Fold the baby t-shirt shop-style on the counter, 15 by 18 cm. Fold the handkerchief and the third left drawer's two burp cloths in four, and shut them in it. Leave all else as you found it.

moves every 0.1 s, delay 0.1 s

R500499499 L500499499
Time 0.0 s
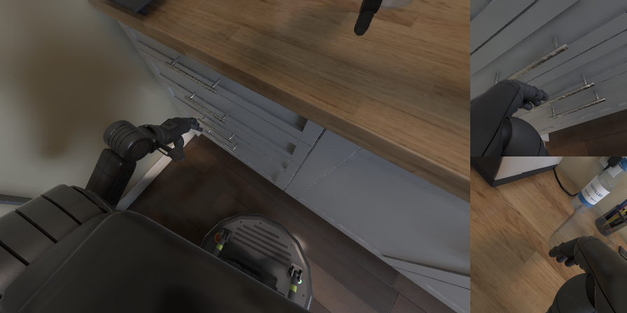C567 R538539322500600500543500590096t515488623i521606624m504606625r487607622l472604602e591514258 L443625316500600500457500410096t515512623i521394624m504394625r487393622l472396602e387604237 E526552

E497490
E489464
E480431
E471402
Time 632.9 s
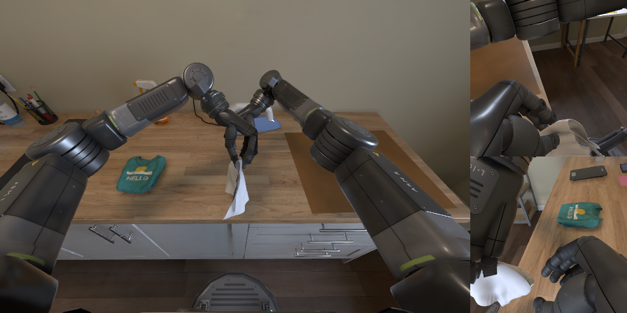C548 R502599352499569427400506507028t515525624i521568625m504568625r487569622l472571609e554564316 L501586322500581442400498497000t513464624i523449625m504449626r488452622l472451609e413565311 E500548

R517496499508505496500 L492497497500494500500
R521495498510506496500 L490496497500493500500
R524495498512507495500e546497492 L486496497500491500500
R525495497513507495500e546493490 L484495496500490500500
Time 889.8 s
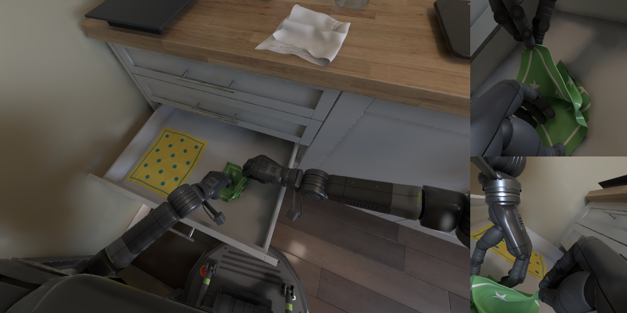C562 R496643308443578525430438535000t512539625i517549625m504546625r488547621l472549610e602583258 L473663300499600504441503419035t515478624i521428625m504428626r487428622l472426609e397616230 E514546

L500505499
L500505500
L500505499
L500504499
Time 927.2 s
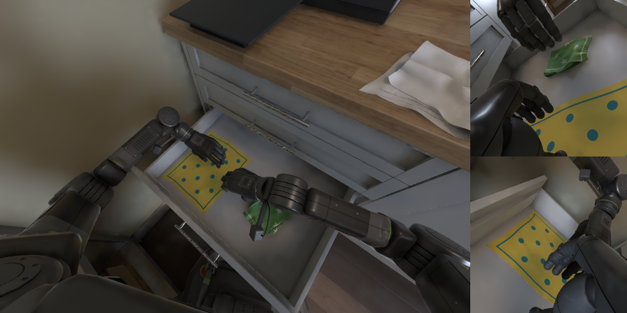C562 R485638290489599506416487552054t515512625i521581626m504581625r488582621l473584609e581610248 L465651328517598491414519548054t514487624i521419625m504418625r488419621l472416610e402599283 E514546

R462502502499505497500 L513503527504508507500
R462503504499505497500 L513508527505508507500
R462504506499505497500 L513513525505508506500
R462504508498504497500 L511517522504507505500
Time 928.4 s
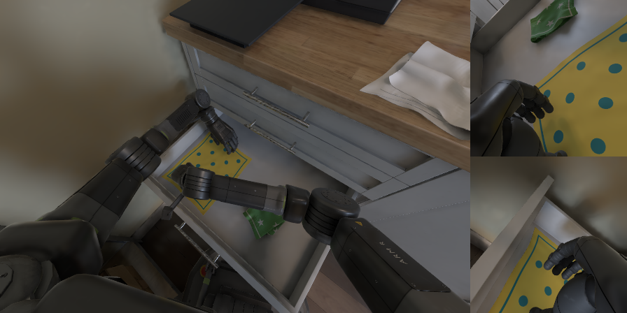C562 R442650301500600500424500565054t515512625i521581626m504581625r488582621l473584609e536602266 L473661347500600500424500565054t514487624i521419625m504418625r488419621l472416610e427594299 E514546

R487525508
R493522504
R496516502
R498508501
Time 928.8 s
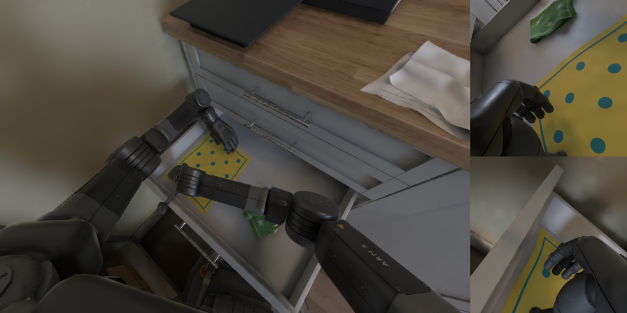C562 R437660304500600499424500565054t515512625i521581626m504581625r488582621l473584609e530603263 L473661347500600500424500566054t514487624i521419625m504418625r488419621l472416610e428593299 E514546

hold
hold
hold
hold
R501499499 L500500499
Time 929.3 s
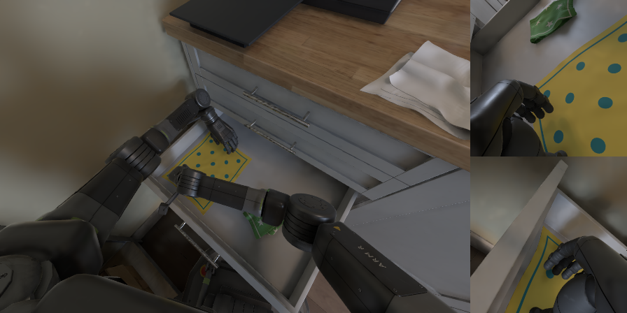C562 R437661305500600500424500565054t515512625i521581626m504581625r488582621l473584609e530603263 L473661347500600500424500566054t514487624i521419625m504418625r488419621l472416610e428593299 E514546

R501504499 L500504499
R501509499 L500509499
R501512499 L500512499
R501511499 L500509500
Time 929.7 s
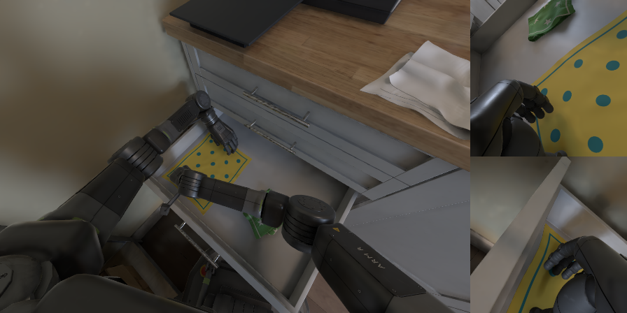C562 R437665304500600500424500565054t515512625i521581626m504581625r488582621l473584609e529604262 L473665347500600500424500566054t514487624i521419625m504418625r488419621l472416610e430594299 E514546

R501509499 L500505500
R501506498 L500502499
Ri500501500 Lt500501500
R502504499t501501500 L500502499i499500501m500500501
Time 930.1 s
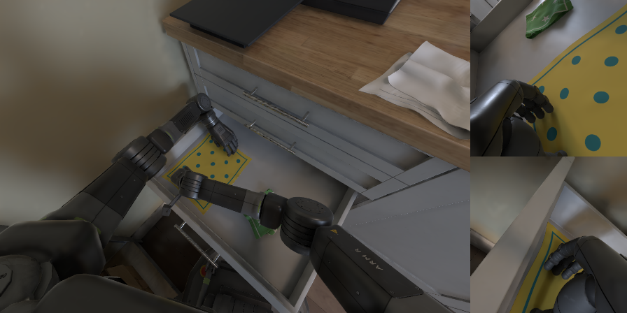C562 R437666305500600500424500565054t514512624i521580626m504581625r488582621l473584609e528604262 L473666348500600500424500566054t515487624i521419625m504419625r488419621l472416610e431594300 E514546

hold
R502503499
Rt502501500 Li500499500
R502502499i500502500m500501501 L500502499m501500501
hold
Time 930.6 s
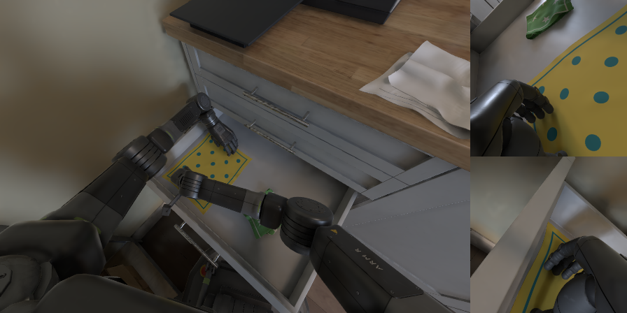C562 R437666305500600500424500565054t514512624i521581625m504581625r488582621l473584609e528604262 L473666348501600500425501566054t515488624i521419625m504419625r488419621l472416610e431594300 E514546

Rt502501500i501502500 Lt500501501
hold
Li499499500
Rt502501500
Rt501506500i500495500m500495500r500495500l500496500 Lt499496500i500505500m499505500r500505500l500504500
Rt500505500 L499501498
R502503499t500505500i499495500m500495500r500495500l500496500 Lm499505500r500505500
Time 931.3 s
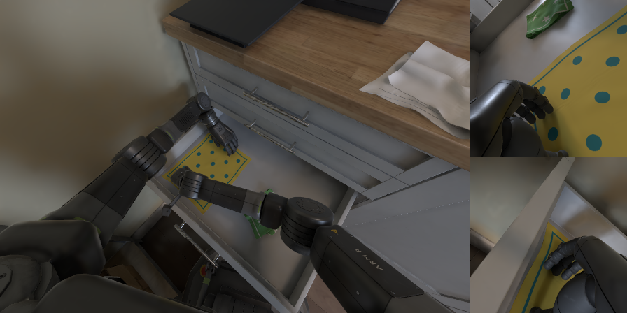C562 R437666305500600500424499565049t515515624i521579625m504578625r488578621l472580609e528604262 L473666348500600500424500566049t515486625i521422626m504422625r488422621l472420610e431594300 E514546

Rt500504500i500495500m500495500r500495500l500496500 Lt500496499i500505500m500505500r500505500l500504500
Rt500504500i500495500m500495500r500495500l500496500 Lt500495499i500505500m500505500r500505500
R502502499t500504500i500495500m500495500r500495500l500496500 Lt500495500i500505500m500505500r500505500l500504500
Rt501505500i500495500m500495500r500495500l500496500 L500501499t500496500i500505500m500505500r500504500l500504500
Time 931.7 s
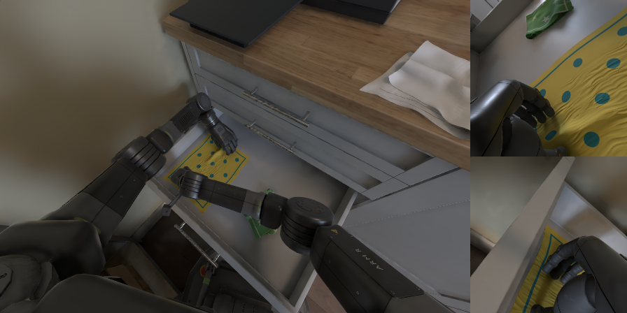C562 R437666305500600500424500565041t514517624i521574625m504572625r488572621l472576609e528604262 L473666348501600500425500566039t515481624i521427625m504428625r488428621l472424610e431594300 E514546

Ri500495500m500495500r500496500l500496500 Lt500496500i500505500m500505500r500504500l500504500
Rt501505500i500495500m500495500r500496500l500496500 L500502499t500495500i500505500m500505500r500504500l500504500
R502503499t500505500i500495500m500495500r500496500l500495500 Lt500495500i500505500m500505500r500504500l500504500
Rt500505500i500495500m500495500r500496500l500495500 L500501499t500495500i500505500m500505500r500504500l500505500
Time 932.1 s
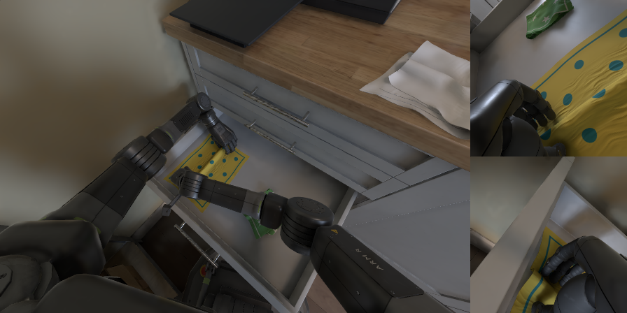C562 R437666305500600500424500565031t514521624i521568625m504566625r488567621l472570609e528604262 L473666348500600500424500566029t515477625i521432625m504434625r488433621l472429610e431594300 E514546

Rt501505500i500495500m500495500r500496500l500495500 Lt500495500i500505500m500505500r500504500l500505500
Rt501505500i500495500m500495500r500496500l500495500 Lt500495500i500505500m500505500r500504500l500505500
Rt501506500i500495500m500495500r500496500l500494500 Lt499495500i500505500m500505500r500504500l500506500
Rt501506500i500495500m500495500r500496500l500494500 Lt499494500i500506500m500505500r500504500l500506500
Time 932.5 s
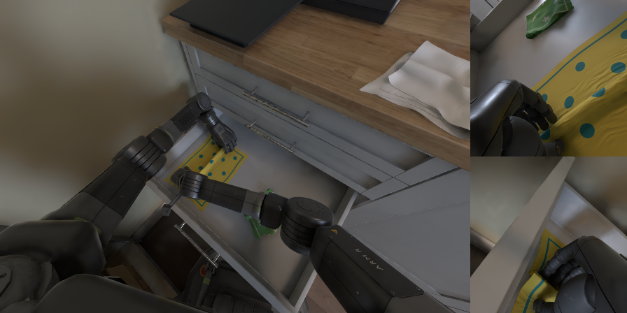C562 R437666305500600500424500565021t514525625i521562625m504560625r488562621l472564609e528604262 L473666348500600500424500566018t515472625i521438626m504440625r488438621l472435610e431594300 E514546

R502502499t501506500i500495500m500495500r500496500l500494500 Lt500494500i500506500m500505500r500504500l500506500
Rt501506500i500495500m500495500r500496500l500494500 Lt500494500i500506500m500505500r500504500l500506500
Rt501506500i500495500m500495500r500496500l500494500 Lt500494500i500506500m500505500r500504500l501506500
Rt501506500i500494500m500495500r500495500l501494500 L500502498t500494500i500506500m500505500r500504500l501506500
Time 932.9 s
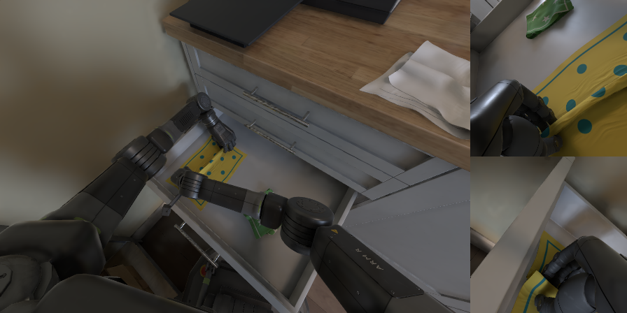C562 R437666305500600500424500565010t514530625i521556626m504555625r488558621l472557610e528604262 L473666348500600500424500566007t515467625i521444626m504445625r488442621l472442610e431594300 E514546

Rt500506500i500494500m500495500r500495500l501494500 Lt500493499i500506499m500505499r500504500l500506500
R501503499t500506500i500494499m500494500r500495500l501495500 Lt500493499i500506498m500506499r500505500l500506499
Rt500506500i500495499r500495500 L500501498t500492500m500505500r500505500
Rt501504499i500498499m500499499r500495500 Lt500492497m500501499r500506500
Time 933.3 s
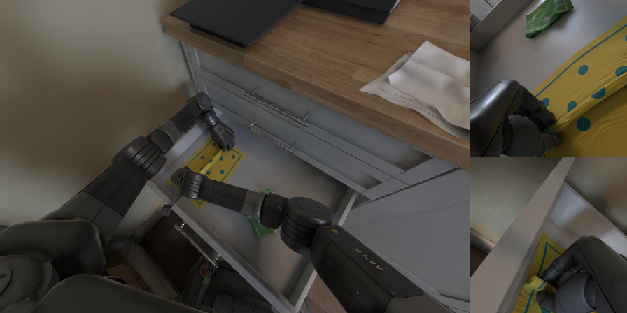C562 R437666305500600500424500565000t514535625i521550626m504549626r488552622l473550610e528604262 L473666348500600500424500566000t515463625i521449626m504450626r488448622l472450609e431594300 E514546

Rt502512496i499494497m501496498r500496500 Lt501483494i499510497m500504498l500501500
R502503499t503521493i499489496m501493497 Lt502474489i498515494m501507496
Rt504527490i498487495m501492497 Lt502473489
Li500515494
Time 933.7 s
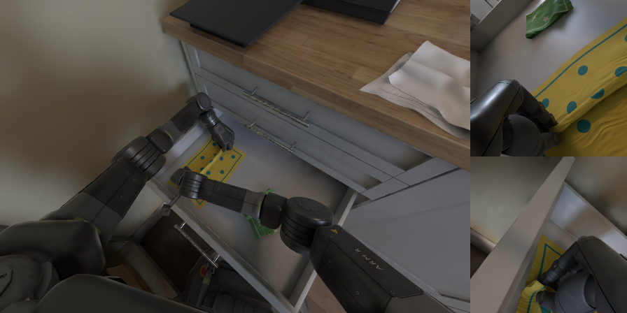C562 R437666305500600500424500565000t513536625i523548625m504548626r488547622l473549610e528604262 L473666348500600500424500566000t514463625i517449626m504451625r488453622l472451609e431594300 E514546

R502502499m501493496
Rt504525490i497489495
hold
R502503499
Li495512495
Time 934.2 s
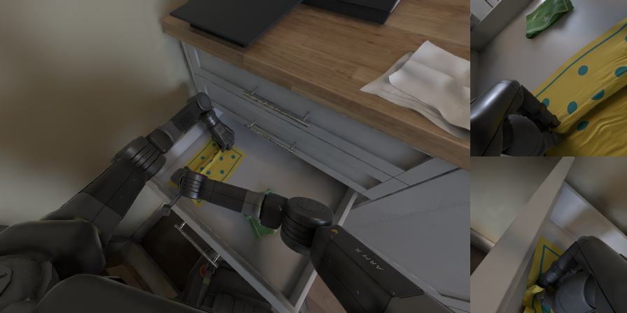C562 R437666305500600500424500565000t513537625i524546624m504548626r488547622l473549610e528604262 L473666348500600500424500566000t515462625i524452625m505451626r488453622l472451609e431594300 E514546

hold
hold
Li500514494
hold
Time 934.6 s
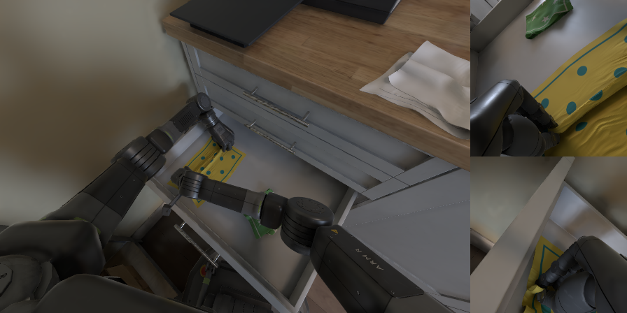C562 R437666305500600500424500565000t513537625i524546624m504548626r488547622l473549610e528604262 L473666348500600500424500566000t513462625i520450625m504451626r488453622l472451609e431594300 E514546

hold
hold
L500502499
hold
L500501499
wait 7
R502499499 L500497499
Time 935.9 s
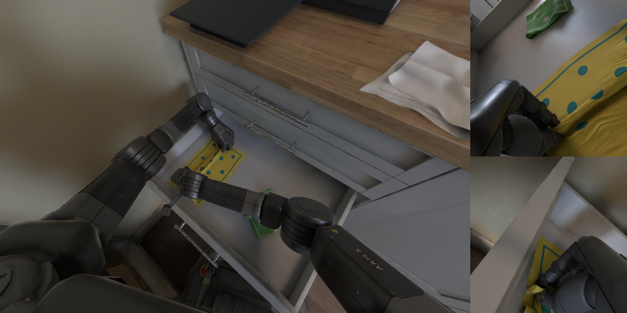C562 R437666305500600500424500565000t513537625i524546624m504548626r488547622l473549610e528604262 L473666348500600500424500566000t515462625i524451625m504451626r488453622l472451609e431594300 E514546

R502494499 L500493499
R501489499 L501488499
R500484498 L501484499
R500483498 L501483498
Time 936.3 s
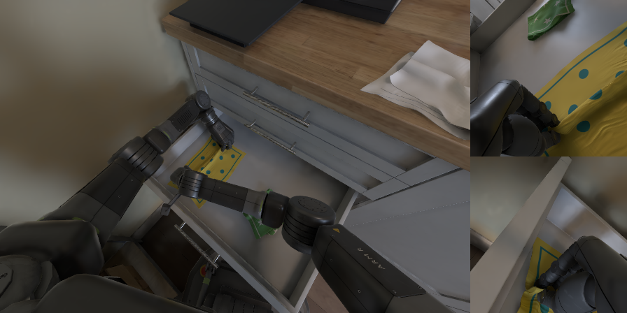C562 R437662304500600500424500565000t513537625i524546624m504548626r488547622l473549610e530604262 L473662347500600500424500566000t515461625i524451625m504451626r488453622l472451609e428594299 E514546

R500483499 L500483499
R500486499 L500486499
R500489499 L501489499
L501493499
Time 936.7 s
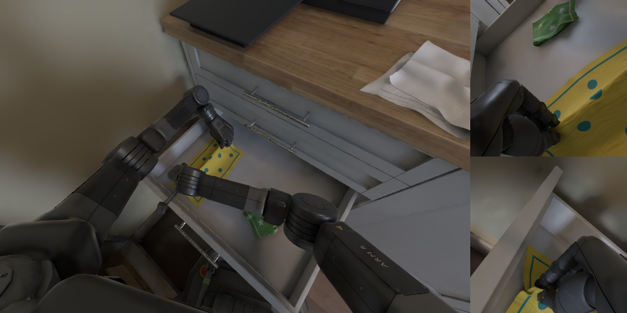C562 R437657304500600500424500565000t513537625i524546624m504548626r488547622l473549610e531603263 L473657347500600500424500566000t515461625i524451625m504451626r488453622l472451609e425593299 E514546

hold
hold
hold
R501495499 L500495499
R501491499 L501491499
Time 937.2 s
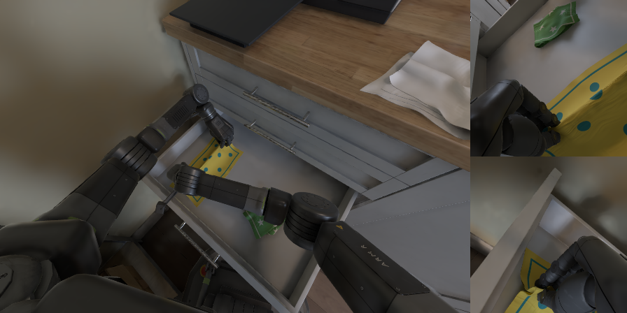C562 R437656304500600500424500565000t513537625i524546624m504548626r488547622l473549610e531602264 L473656347500600500424500566000t515461625i524451625m504451626r488453622l472451609e425593299 E514546

R500486499 L500486499501499500500
R500482499 L500483499
R500479499e501492508 L500480499501500499500
R500477499e503487512 L501477499501500499500
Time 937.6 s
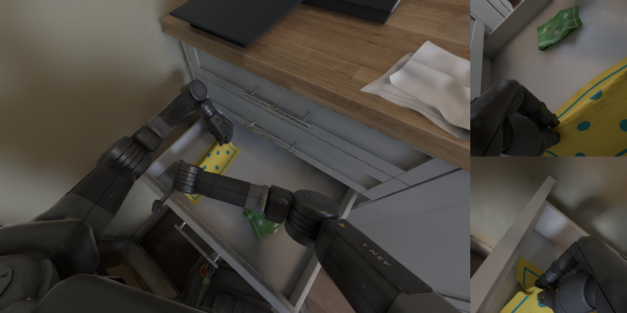C562 R437650304500600500424500565000t513537625i524546624m504548626r488547622l473549610e532601266 L473650347501600501424500565000t515461625i524451625m504451626r488453622l472451609e422592299 E514546

R501476499e503483515 L501476499501500499500
R501476499e502485513 L501476499501500499500
R501476499e501489509 L500477499501499499500
R500476499e500491508 L500477499
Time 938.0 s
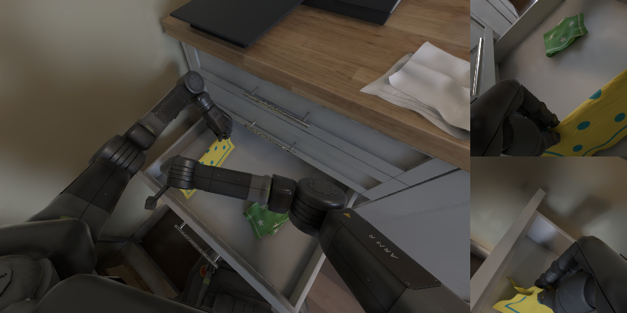C562 R437641305500600500424500565000t513537625i524546624m504548626r488547622l473549610e533595271 L473641347502600503424500565000t515461625i524451625m504451626r488453622l472451609e419590299 E514546

R500477499e500486511 L500477499501500499500
R500480499e501483513 L500480499
R500484499e500486510 L500484499501500500500
R500488499 L501489499
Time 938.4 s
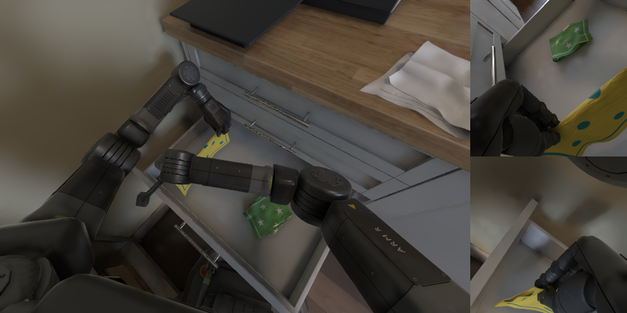C562 R437633304500600500424500565000t513537625i524546624m504548626r488547622l473549610e534590275 L473633347503600504424500565000t515461625i524451625m504451626r488453622l472451609e416588299 E514546

L501493499
hold
R501499499
hold
